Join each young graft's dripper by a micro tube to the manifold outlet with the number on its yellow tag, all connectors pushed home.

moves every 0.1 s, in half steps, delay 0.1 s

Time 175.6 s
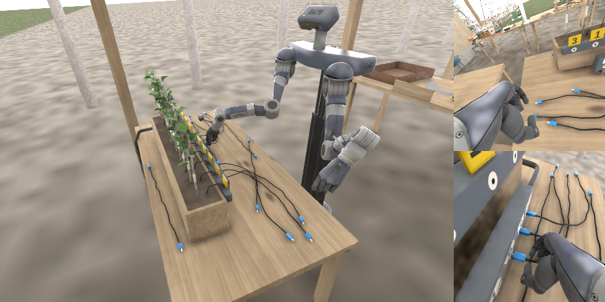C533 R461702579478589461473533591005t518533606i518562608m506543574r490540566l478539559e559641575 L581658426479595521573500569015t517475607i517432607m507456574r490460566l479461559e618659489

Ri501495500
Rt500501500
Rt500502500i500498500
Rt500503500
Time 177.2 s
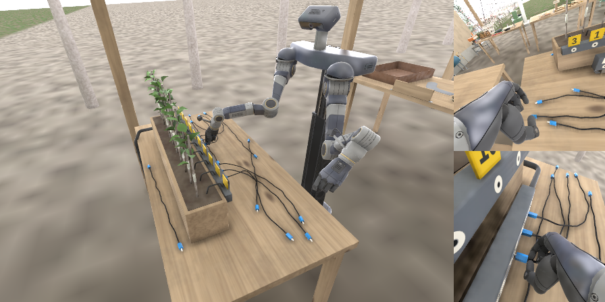C533 R459701578478590461474533591000t516538605i519556608m507543566r491540559l479540553e555639576 L582657427479595521573501569015t517475607i517432607m507456574r490460566l479461559e618658489

R474494485t502500500i501496499m500501501r499501501l500501501
R480496488m500500502l500500502
Rm500500502r500500502
Rt502501500i501495498r500500501
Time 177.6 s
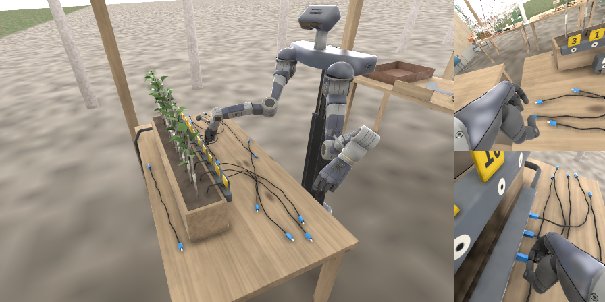C533 R458700578478590462475533591000t516539605i518557608m507544567r490541560l479541554e554639577 L582657427479595521573501569015t517475607i517432607m507456574r490460566l479461559e618658489

R480494488i501494498m500500499r500501499
Rl500500499
Rt502502500m500501498r500501498l500501498
Rm500501498r500501498
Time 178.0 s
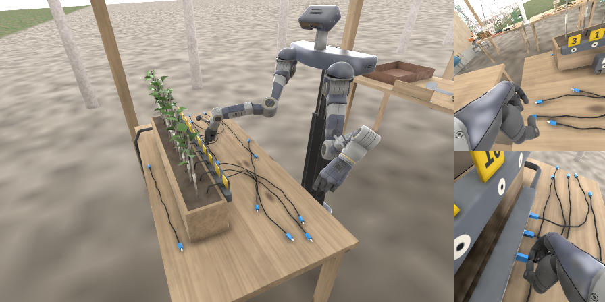C533 R458700578478590462475533591000t516539605i518557608m507544566r490542559l478541554e554639577 L582657427479595521573501569015t517475607i517432607m507456574r490460566l479461559e618658489

hold
R485496491t501501500i501496499
R496498499t500500499i500499500m500499501r500499501l500499501
R505492507t500498500i500501500
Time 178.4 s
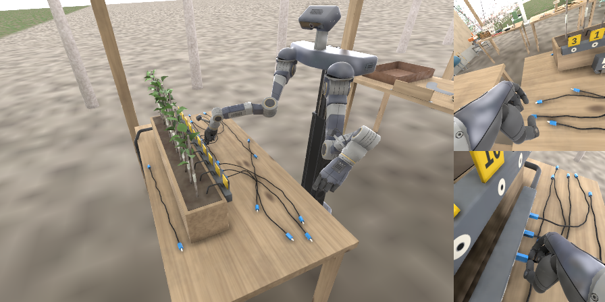C533 R458700578477589461474533591000t516539605i518557609m507545565r490543558l478541553e555640576 L581657426479595521573500569015t517475607i517432607m507456574r490460566l479461559e618658489

R512478512500496502500t500497500i500503500
R522464521502490502500t500495500i500504499
R535458527503484505500t500491501i499509499m500500503r500500502l500500502
R542462523505478507500t500486503i498512500m500500505r500499504l501499504e549510487
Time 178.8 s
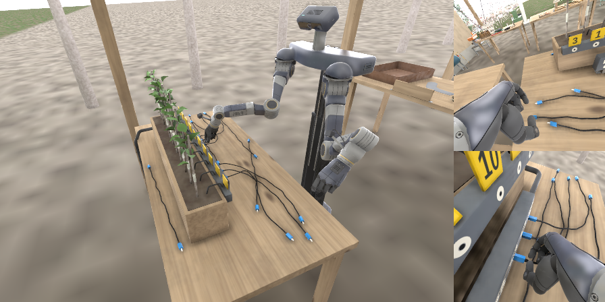C533 R462694581478589460467531589004t516534605i518562608m507544566r490542559l478541554e562641574 L581658426479595521573500569015t517475607i517432607m507456574r490460566l479461559e618658489

R542470512506470509500t500488503m500500506r500499505e554514492
R542478496508466510500t500492501i499505500m500500505r500499505l501499503e557520499
R537488479508466510500t500497499m500500504r500500502l500500502
R534496460508466512500r500500502l500500502
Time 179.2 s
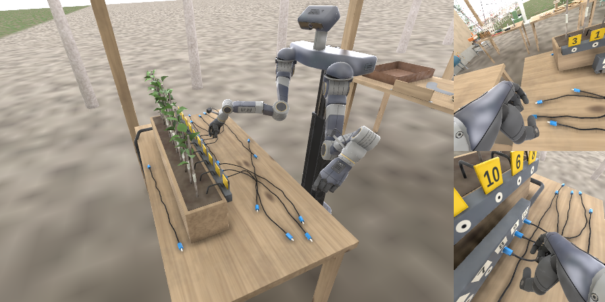C533 R470689581480590460447524581020t516523607i517571608m507544572r490540564l479539558e574645573 L581658426479595521573500569015t517475607i517432607m507456574r490460566l479461559e618658489

R531502445508466512500
R529504436508466512500
R527506432508466512500
R527508432508466512500e532514512
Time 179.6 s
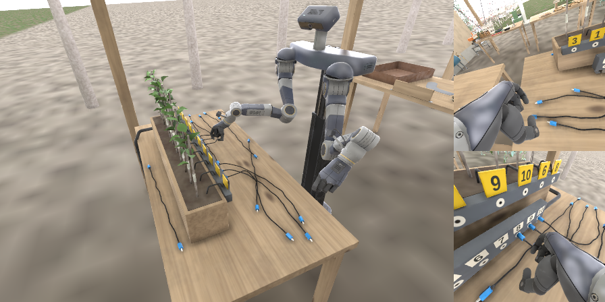C533 R477690566483591462424512563020t516522606i517571608m507544574r490540566l479539559e585651577 L581658426479595521573500569015t517475607i517432607m507456574r490460566l479461559e618658489

R527508432506466509500
R525510436506466509500
R523516445506470509500
R519524457505478507500
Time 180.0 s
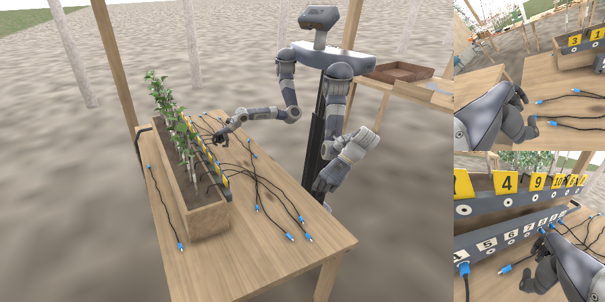C533 R483693552486592463410503543020t516522606i517571608m507544574r490540566l479539559e590654581 L581658426479595521573500569015t517475607i517432607m507456574r490460566l479461559e618658489

R512528468503484507500
R507530483501490504500
R505526495
R502518502
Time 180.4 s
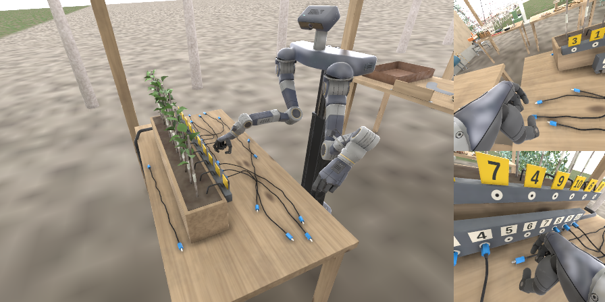C533 R484698547486592464406499535020t516522606i517571608m507544574r490540566l479539559e591657584 L581658426479595521573500569015t517475607i517432607m507456574r490460566l479461559e618658489

R502508502
hold
hold
hold
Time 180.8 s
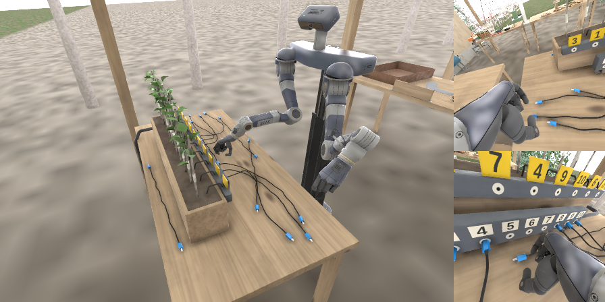C533 R485700547486592464406499535020t516522606i517571608m507544574r490540566l479539559e591657584 L581658426479595521573500569015t517475607i517432607m507456574r490460566l479461559e618658489

hold
hold
R499496504
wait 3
R485516491500488500500t500502500i500497499
R469532482500478500500t501510497i502490496m500500498r500500498l500500499
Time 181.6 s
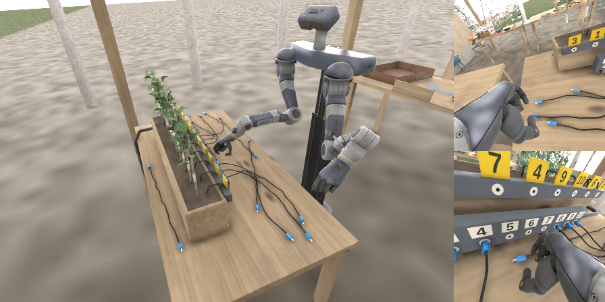C533 R483701546487592463405499532020t516522606i517571608m507544574r490540566l479539559e589657584 L581658426479595521573500569015t517475607i517432607m507456574r490460566l479461559e618658489

R469538484500478500500t501504499i501496499m499500500r499500500l501500500
R476536487500484500500t502512496i502489496m500500498r500500498l500500498
R487534493500490500500t500497502i499504503m500500501r500500501l500500501
R496528497498492500500i499504502m500500501
